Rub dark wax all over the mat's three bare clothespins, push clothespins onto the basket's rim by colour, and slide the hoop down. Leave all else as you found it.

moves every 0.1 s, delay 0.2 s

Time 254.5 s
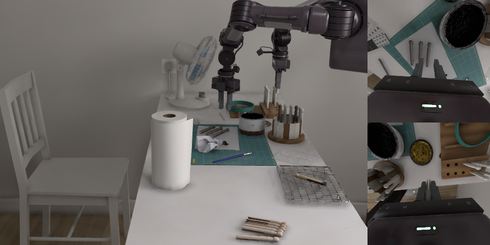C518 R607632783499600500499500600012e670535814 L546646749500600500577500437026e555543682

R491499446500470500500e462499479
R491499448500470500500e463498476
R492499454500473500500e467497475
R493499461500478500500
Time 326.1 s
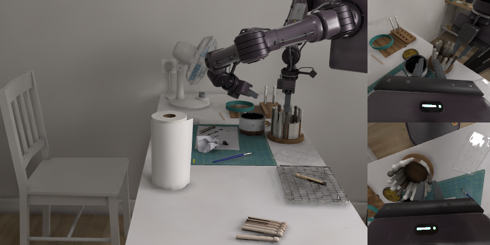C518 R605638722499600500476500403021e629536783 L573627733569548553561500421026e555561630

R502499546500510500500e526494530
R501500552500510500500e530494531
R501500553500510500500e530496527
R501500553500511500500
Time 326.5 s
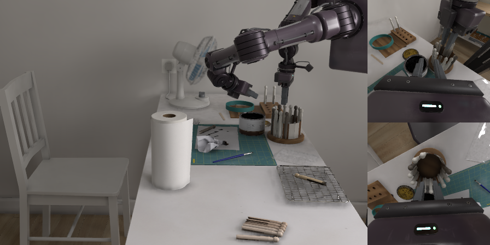C518 R605636740499600500464500407021e638533794 L573627734569548553561500421026e555561630

R501499554500512500500
R501499554500511500500
R501500553500511500500
R501499553500511500500
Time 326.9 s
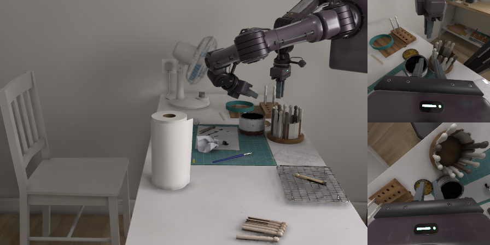C518 R605636761499600500450499413021e653532806 L573627733569548553561500421026e555561630

R501499554501511500500e521497509
R501499554501511500500
R501499553500511500500
R501499553500511500500
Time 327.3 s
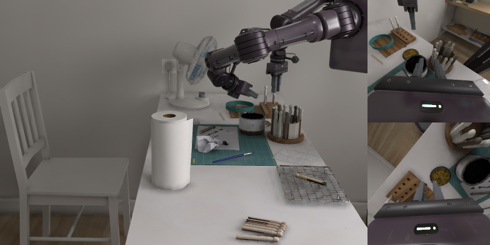C518 R605636788499600500435499424021e665531812 L573627734569548553561500421026e555561630

R501499553500511500500
R501499553500511500500
R501499553501512500500e501510502
R501500552501511500500
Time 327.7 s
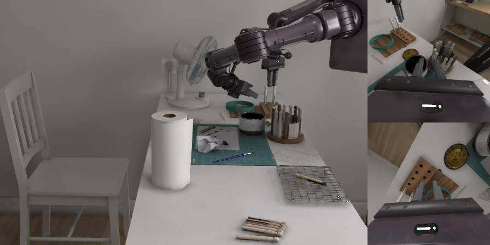C518 R605636812499600499423499437021e672532814 L573627734569548553561500421026e555561630

R501500551500511500500
R500499544500509500500
R501498535501507500500
R501499523501505500500
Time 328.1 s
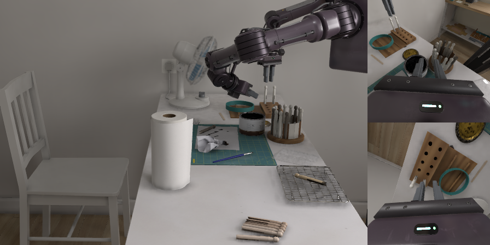C518 R605636833500600499414499450021e671536815 L573627734569548553561500421026e555561630

R501499511501503500500
R501499504
hold
hold
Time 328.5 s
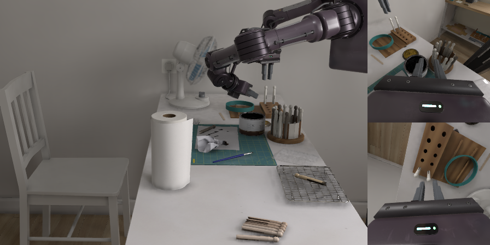C518 R605636844500600500410500457021e668537814 L573627734569548553561500421026e555561630

hold
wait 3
R501499498 L500500499
hold
hold
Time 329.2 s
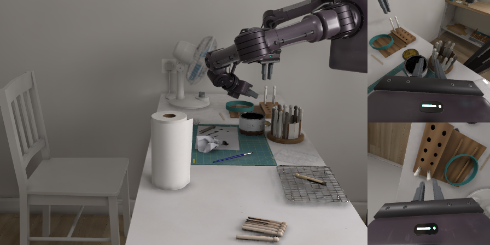C518 R605636844500600500410500457021e668537814 L573627734569548553561500421026e555561630

hold
R501505499500499500500 L497502503497500502500
R501513499500498500500 L491505507494499505500
R500523500500498500500 L481510514489498511500
R500529500e490524498 L472516521483497516500
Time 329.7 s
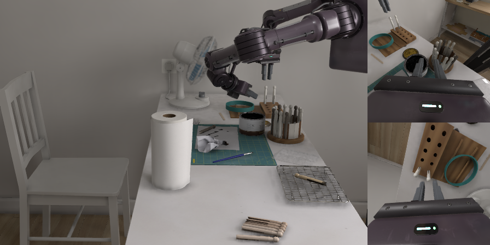C518 R605637844500600500410500456021e668538814 L572628734569550552561499421026e555561631

R501536500 L465519526479496520500e488484557
R502541500 L460521528476494523500
R501538499 L458520528476493525500
R502530499 L458519527477493525500
